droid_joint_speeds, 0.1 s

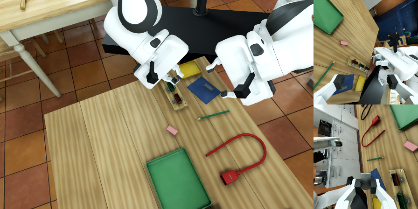R joints 31 2 0 141 113 35 -76, 504 -50 185, 31 80 -52, 24 -60 -77, 16. L joints -66 65 86 139 -43 17 -154, 545 77 242, 14 -81 -57, -34 -58 74, 80. Camera 936 -2 737, -50 -14 -86, -19 98 -6

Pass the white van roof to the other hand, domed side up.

[0.21, 0.06, 0.19, -0.06, -1.57, -0.92, 1.16, 0.85, -0.26, -0.44, 0.19, 0.10, -0.20, 0.21, 0.02, 0.00]
